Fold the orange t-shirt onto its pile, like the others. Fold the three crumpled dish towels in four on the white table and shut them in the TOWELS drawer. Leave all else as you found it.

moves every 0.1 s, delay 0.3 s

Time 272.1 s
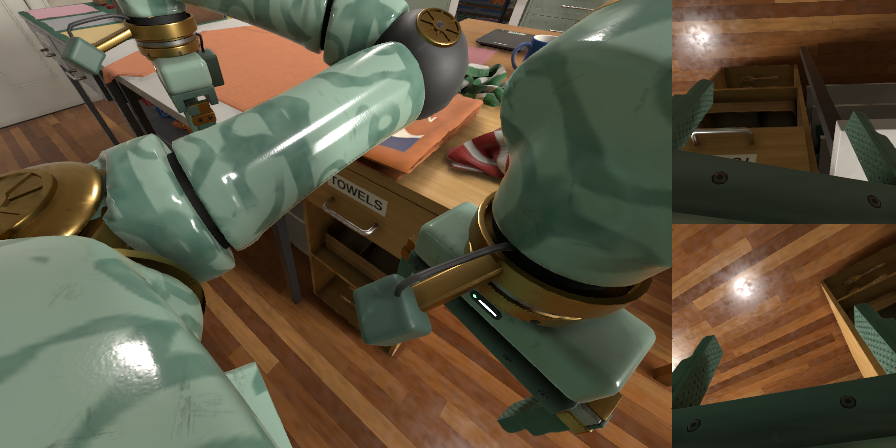C548 R526566271500600500446500584110e580512224 L453559342500600499445500583110e519524323 E557548

hold
R499498499 L499498499
R499496499e498493498 L499496499e499496498
R499492499e496487496 L499492499e498493497
R499488499e495483495 L499488499e497490495
R499485499e494480494 L499485499e497487493
R499481500501500499500e492477493 L499482500501500499500e496483491
R499478499e491474492 L499479499e495481490
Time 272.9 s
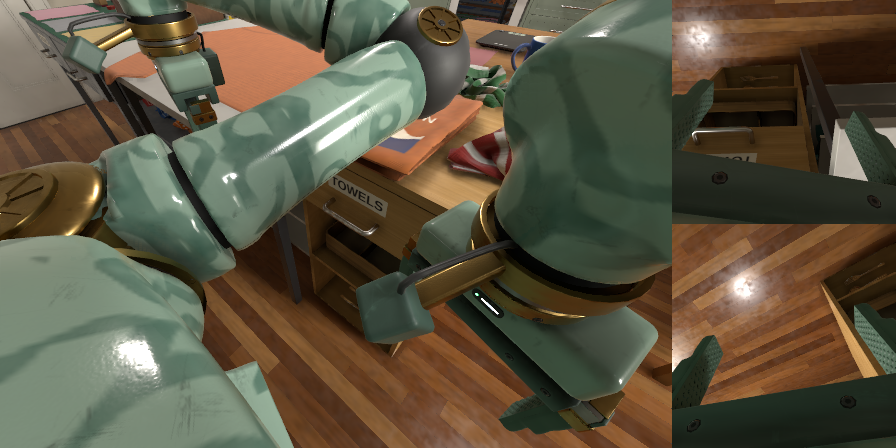C548 R526565271500600500446500584110e580510223 L454559342500600499445500583110e520524323 E557548

R499476499e491472491 L499476499e495479489
R500474500e491471491 L499473499e495476489
R500475500e491473492 L499474500e495476489
R499476499e491474492 L499477500e495479490
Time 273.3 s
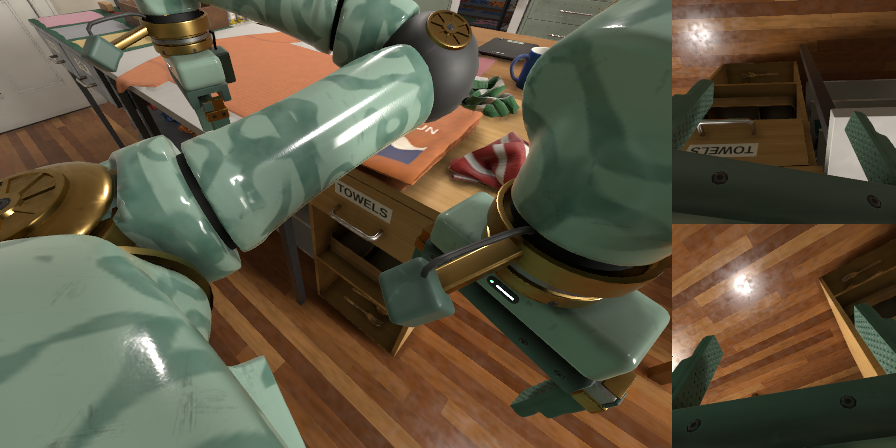C548 R530565274501600500446500584110e580508223 L457559344501600500445500583110e522524322 E557548

R499478499e491475493 L500479500e495481490
R500479500e492476493 L500479500e495481490
R499477500e491475493 L500477499e495479490
R499479500e492478494 L499479499e495482491
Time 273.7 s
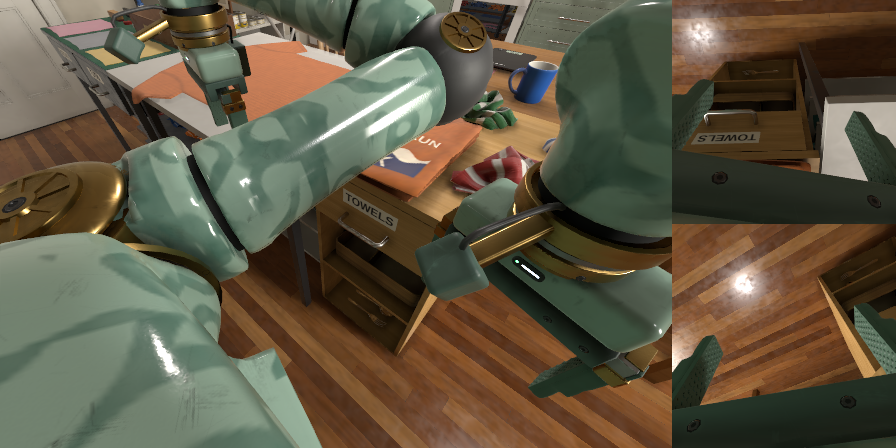C548 R535565277501600500446500584110e581506222 L462558347501600500445500583110e524524321 E557548

R500479499e492477494 L499478500e494481492
R500479499e492476494 L500478500e494480491
R499477500e491475494 L500477499e494480491
R499477500e491476494 L500477499e494479491
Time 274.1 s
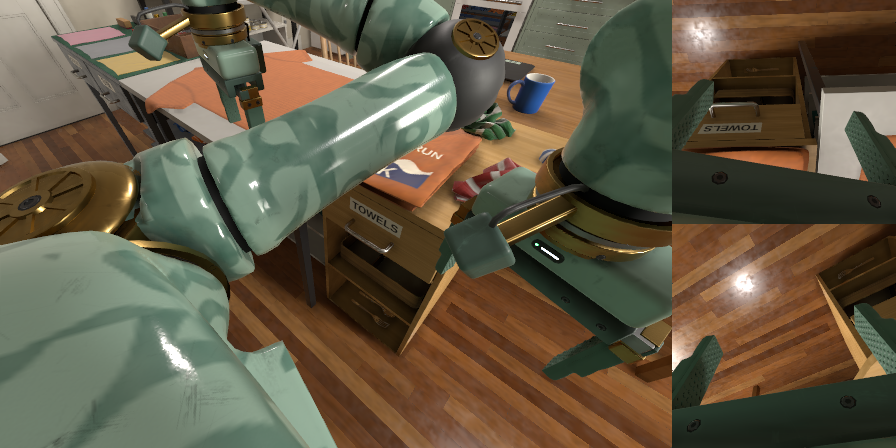C548 R539565280501600500446500584110e582505223 L467558350501600500445500583110e527525320 E557548

R500478500e492477494 L499478500e494479492
R500478499e492478495 L499479500e494480492
R499478499e492477495 L499478499e494480492
R500476500e491475495 L500475500e494478492
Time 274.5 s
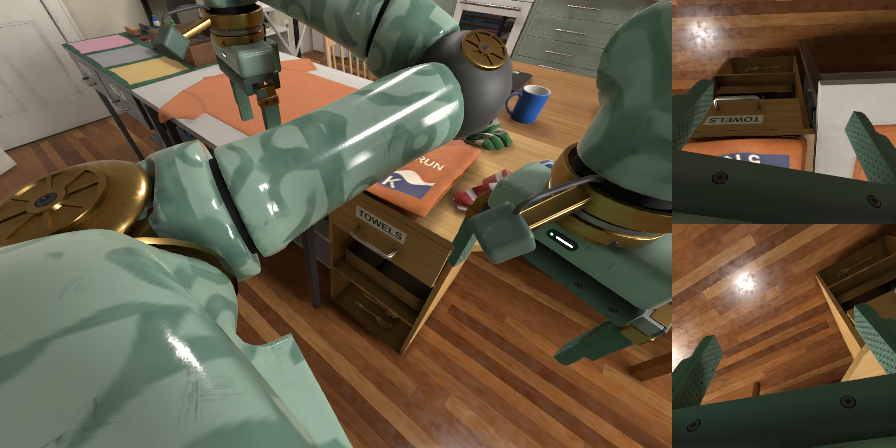C548 R544566283501600500446500584110e583505223 L471559353501600500445500583110e529527319 E557548

R500477500e491476495 L500476500e494479492
R500477500e492476495 L500477500e495480493
R499480500e493479496 L500480500e495482493
R499479499e493478496 L500479500e495481493
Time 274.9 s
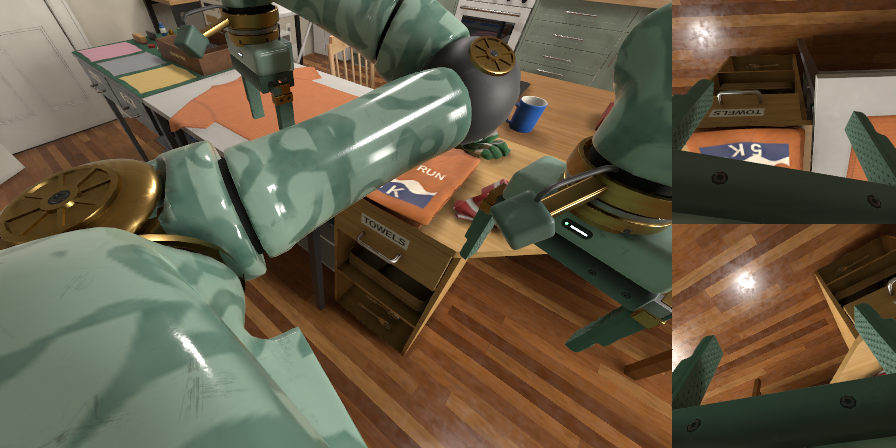C548 R548566285501600500446500584110e584505223 L475559356501600500445500583110e531528318 E557548

R500477500e492477496 L500477499e495479493
R500479500e493478496 L500479499e495481494
R500480500e493479497 L500480500e495481494
R500478500e493478496 L500478500e495479494
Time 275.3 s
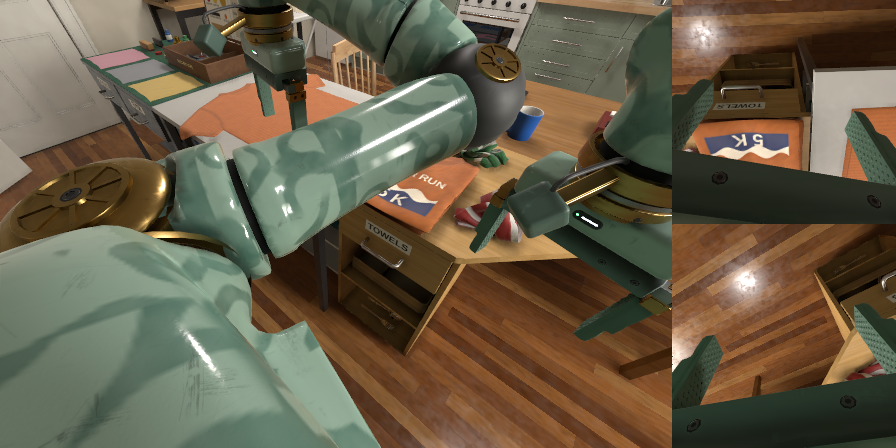C548 R552567288501600500446501584110e584505224 L480560359500600500445500583110e532529318 E557548

R500478499e494479496 L499478499e495480495
R500481499e494480497 L499480499e495482495
R500479500e494478497 L500479500e495480495
R499476500e493476497 L500477500e495478494
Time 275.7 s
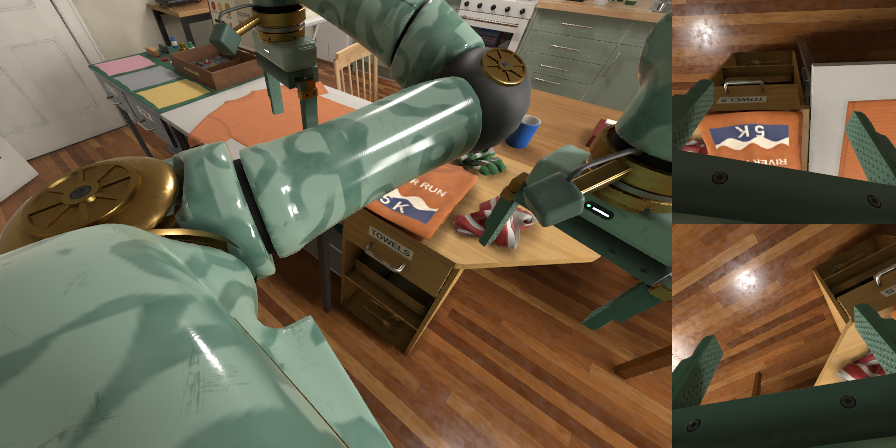C548 R556567290501600500446500584110e585505225 L483560361501600500445501583110e534530317 E557548

R499476499e493477497 L500476500e495478495
R500479499e494479498 L500478500e496480495
R501479500e494479498 L500479500e496480496
R500480500e494480498 L500480500e496482496
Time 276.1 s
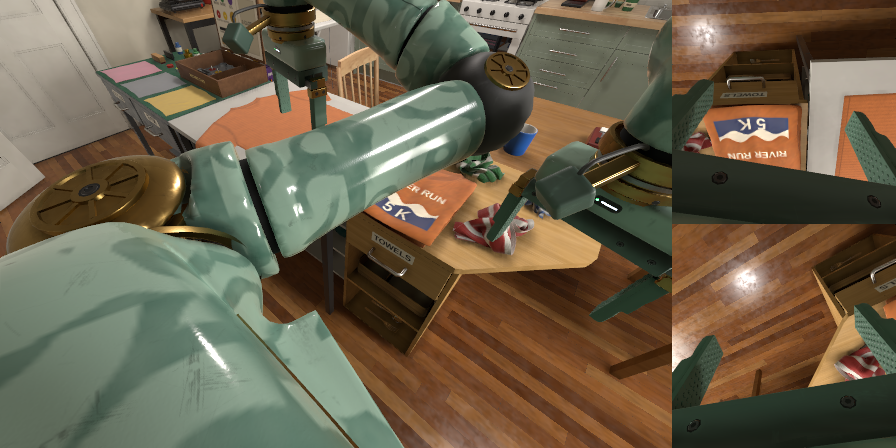C548 R559567292501600500446500584110e585505226 L486561363501600500445501583110e535531317 E557548

R499482500e495481499 L500481500e497483496
R500480500e495480499 L500480500e496481496
R500479500e495479498 L500479500500500501500e496480496
R500481500e495480499 L500481500e497482496
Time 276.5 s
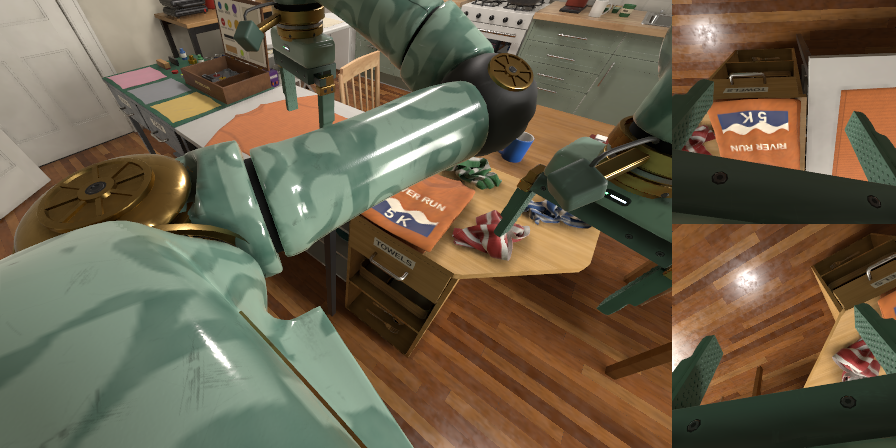C548 R562567294501600500446501584110e585505227 L489560365501600500445501583110e536531317 E557548

R500485500e496482499 L500484499e497485497
R500487500500500501500e497485499 L500488499e497488498
R500491500e498490500 L500491500e498491499
R500495499 L500495500e499495499
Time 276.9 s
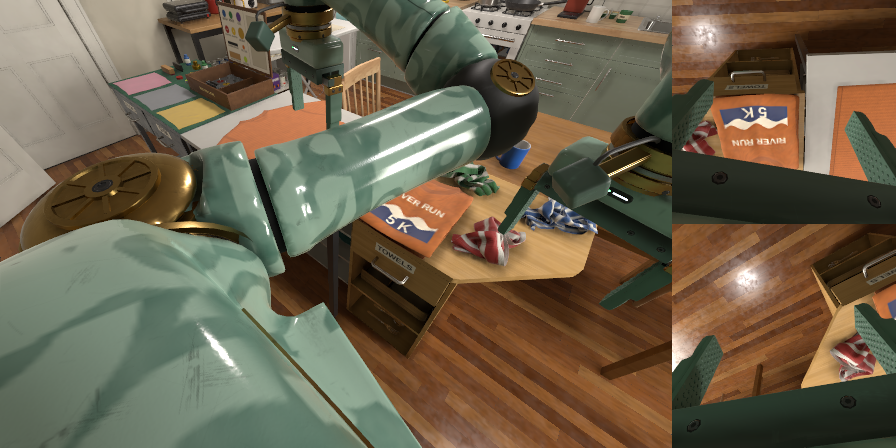C548 R564568296501600500446501584110e586505228 L492561367500600500445500583110e537532317 E557548

Le499499501
hold
hold
R500498500
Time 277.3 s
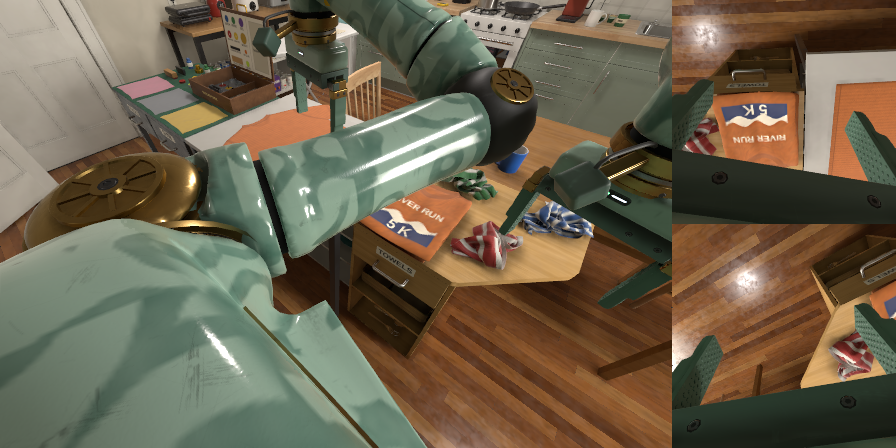C548 R565570297500600500446500584110e586506228 L493563367500600500445500583110e537534317 E557548

hold
E495496
E476480
E451460
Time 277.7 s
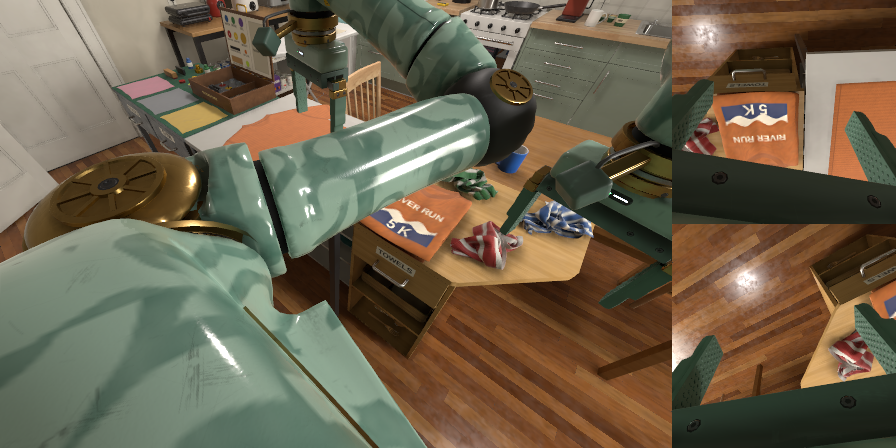C548 R566570297500600500446500584110e586506228 L493563367500600500445500583110e537534317 E557548

E435447
E440451
hold
hold
